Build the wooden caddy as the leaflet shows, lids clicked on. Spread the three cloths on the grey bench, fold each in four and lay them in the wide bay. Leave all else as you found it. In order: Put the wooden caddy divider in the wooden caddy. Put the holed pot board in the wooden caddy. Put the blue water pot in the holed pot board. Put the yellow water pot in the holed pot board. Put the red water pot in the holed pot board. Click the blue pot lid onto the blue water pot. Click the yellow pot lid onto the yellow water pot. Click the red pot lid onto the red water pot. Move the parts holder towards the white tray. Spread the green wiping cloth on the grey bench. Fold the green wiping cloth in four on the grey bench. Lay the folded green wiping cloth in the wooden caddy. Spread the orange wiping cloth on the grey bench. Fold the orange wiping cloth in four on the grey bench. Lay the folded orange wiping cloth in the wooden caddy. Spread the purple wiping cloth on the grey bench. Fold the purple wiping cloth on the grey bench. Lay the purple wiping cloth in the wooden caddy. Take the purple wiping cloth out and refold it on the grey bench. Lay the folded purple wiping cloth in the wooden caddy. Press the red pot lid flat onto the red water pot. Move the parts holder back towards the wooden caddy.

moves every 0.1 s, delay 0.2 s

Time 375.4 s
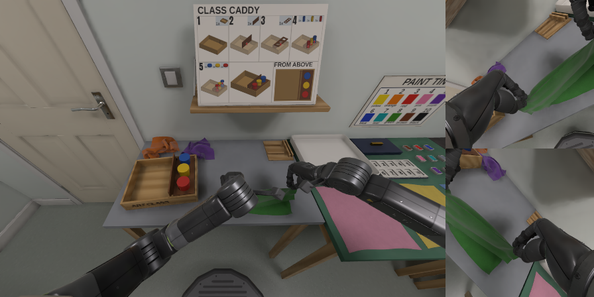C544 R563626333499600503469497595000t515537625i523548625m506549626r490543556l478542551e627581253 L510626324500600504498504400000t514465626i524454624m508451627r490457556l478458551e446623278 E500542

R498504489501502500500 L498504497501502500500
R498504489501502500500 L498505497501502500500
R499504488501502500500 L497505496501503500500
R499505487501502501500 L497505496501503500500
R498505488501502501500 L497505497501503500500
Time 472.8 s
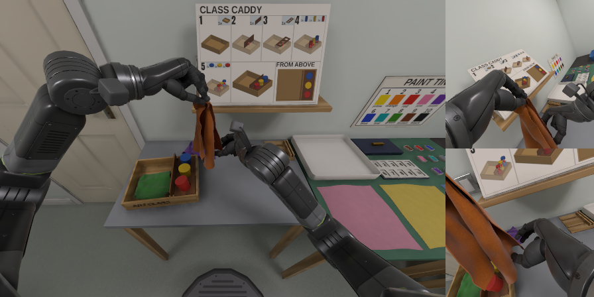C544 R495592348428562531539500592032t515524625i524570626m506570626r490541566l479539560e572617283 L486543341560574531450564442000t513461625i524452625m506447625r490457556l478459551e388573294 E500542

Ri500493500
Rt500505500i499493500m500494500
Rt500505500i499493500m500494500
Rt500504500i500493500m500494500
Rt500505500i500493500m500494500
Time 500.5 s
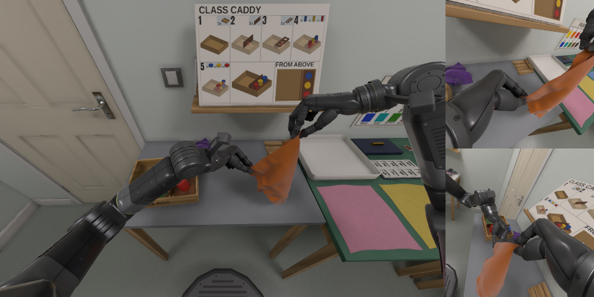C544 R546564331460592495421468551000t514538625i524547625m507550626r490543556l478542550e617581277 L519599330574565483484491402000t516461626i525451625m507451627r490457556l478458551e415607291 E500542

R503502488489509500500 L490488487497503502500
R503502487489509499500 L490488487497503502500
R502503487488509499500 L490488487497503503500
R502503487488509500500 L489488487497503503500
R501504488488510500500 L489488487497504502500
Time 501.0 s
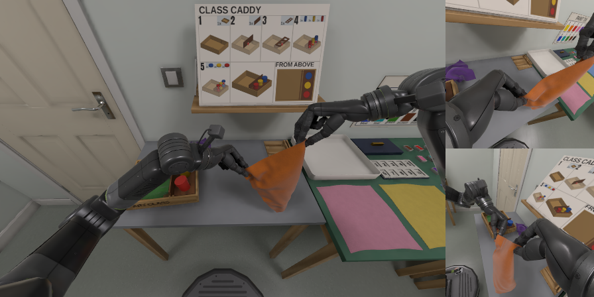C544 R548565325458590484430480569000t514538625i524547625m507550626r490543556l478542550e621578271 L514593324571567476480486403000t516461626i525451625m507451627r490457556l478458551e412603293 E500542

R501504487488509500500 L489488487496504502500
R500505487488509500500 L490488487496503502500
R500505488488509499500 L490488487497503503500
R499506488488509499500 L490489487497503503500
R499506488489509500500 L490488488497503502500
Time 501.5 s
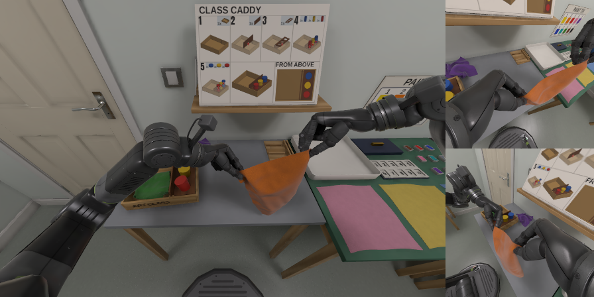C544 R549568318454584472443496582000t514539625i524547625m507550626r490543556l478542550e625576265 L509588317566568468476479405000t516461626i525451625m507451627r490457556l478458551e409599295 E500542

R498507488489509500500 L490489489497503502500
R498506488490509500500 L490489489497503502500
R497506489490508499500 L491489489497503502500
R497506489490507499500 L491490489497503502500
R497506490490507500500 L492491490497503502500
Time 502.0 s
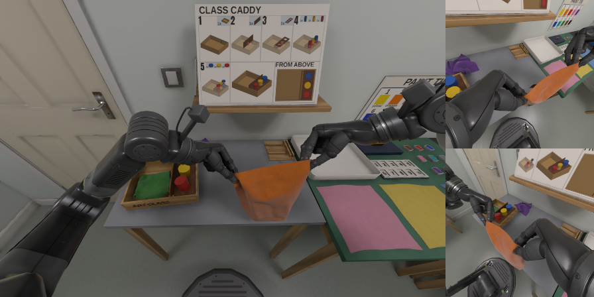C544 R548571312449578464457513589000t514539625i524547625m507550626r490543556l478542550e628573259 L504582311561569461472473408000t516461626i525451625m507451627r490457556l478458551e407594298 E500542

R497507491491507500500 L492491490497503502500
R496506491492507500500 L493492491498502502500
R496505492493506500500 L493492492498502502500
R496504493494505500500 L494493493498502501500
R497504494494504499500 L494494494498502501500t500485495
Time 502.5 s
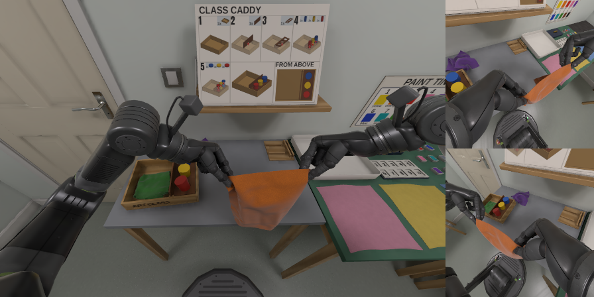C544 R547575307444572458469528591000t514539625i524547625m507550626r490543556l478542550e630570255 L500578306557569456469468410000t516461626i525451625m507451627r490457556l478458551e406590299 E500542

R497502496 L496496496
R498500498499501500500
hold
hold
hold
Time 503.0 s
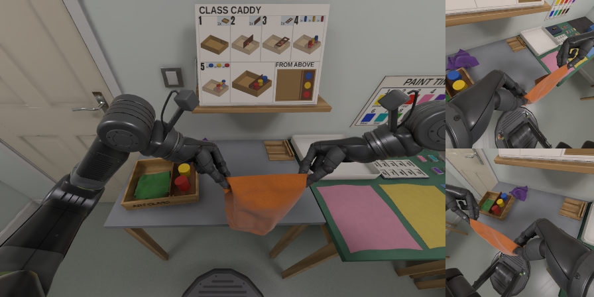C544 R546576305442569457473534590000t514539625i524547625m507549626r490543556l478542550e631569253 L499576304555569453468466412000t516461626i525451625m507450627r490457556l478458551e406588300 E500542

hold
hold
hold
hold
R499499500
